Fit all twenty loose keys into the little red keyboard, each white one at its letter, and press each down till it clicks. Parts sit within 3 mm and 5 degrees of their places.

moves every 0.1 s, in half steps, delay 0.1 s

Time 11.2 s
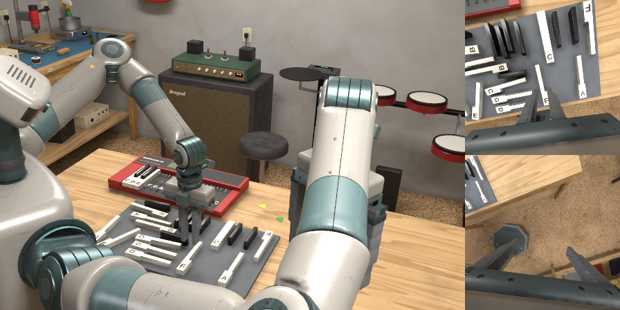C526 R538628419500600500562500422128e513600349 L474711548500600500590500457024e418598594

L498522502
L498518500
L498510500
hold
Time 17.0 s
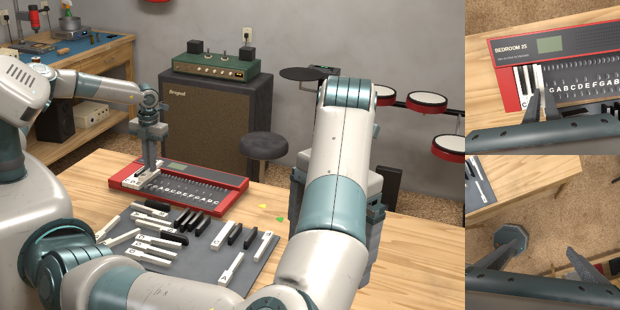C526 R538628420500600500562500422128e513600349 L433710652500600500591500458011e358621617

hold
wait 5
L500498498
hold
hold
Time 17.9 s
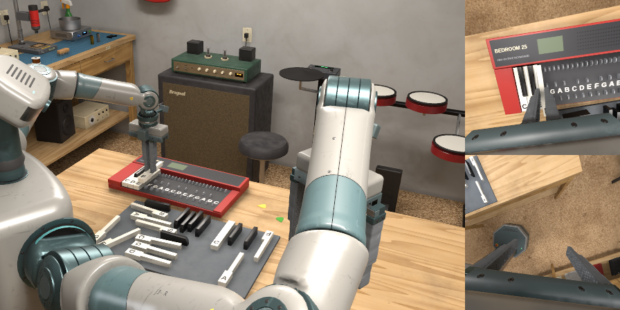C526 R538628420500600500562500422128e513600349 L433711652500600500591500458011e358622617

L500504500500502500500
L502510500
L502516500
L502516500
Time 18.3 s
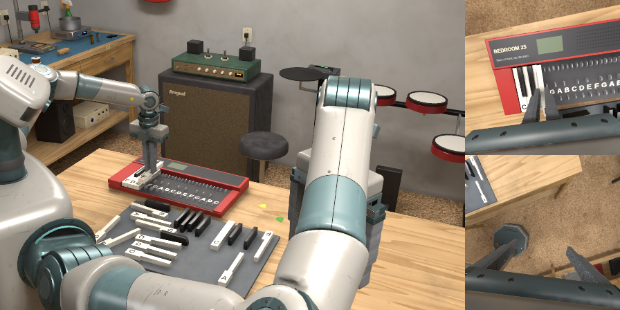C526 R538628420500600500562500422128e513600349 L433712652500600500591500457011e359622617

hold
hold
L498500498
hold
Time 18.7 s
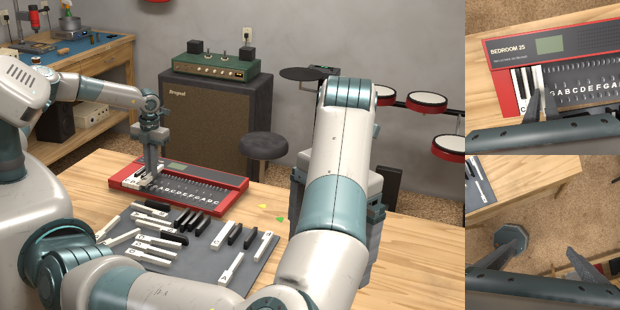C526 R538628420500600500562500422128e513600349 L434714653500600500590500457011e360623617

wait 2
L498500498
L496504498
L496510498
L498514500
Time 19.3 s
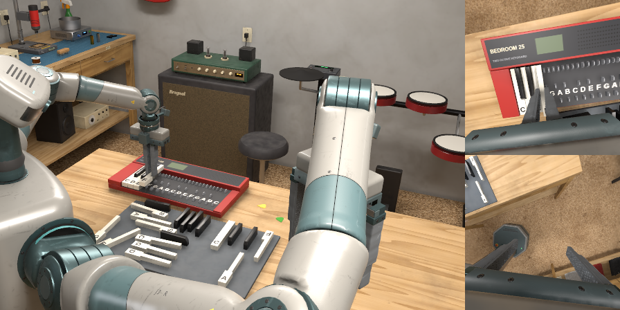C526 R538628420500600500562500422128e513600349 L434715652500600500590500457011e359623617

L498516500
L500514500
L498510498
L498506498
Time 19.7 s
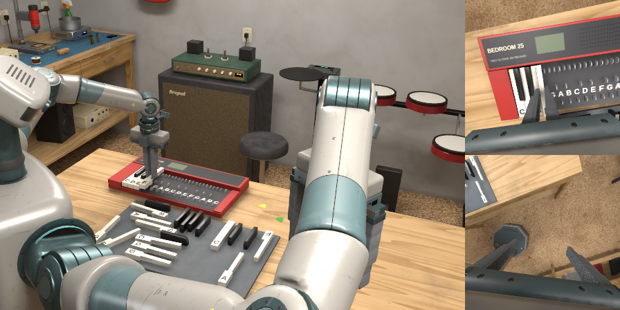C526 R538628420500600500562500422128e513600349 L434718653500600500590500457011e360625617

hold
hold
hold
L498498500500500498510
L498498500500500498505
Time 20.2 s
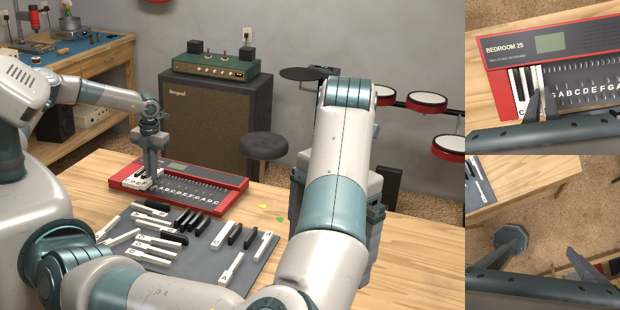C526 R538628420500600500562500422128e513600349 L433718652500600500590500457011e360625617

hold
L498498498500500500500
hold
L498492498
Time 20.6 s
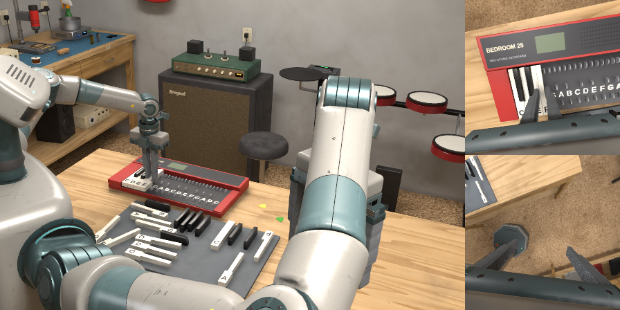C526 R538628420500600500562500422128e513600349 L433718652500600500590500457016e359625617

L498484500
hold
L498490500
hold
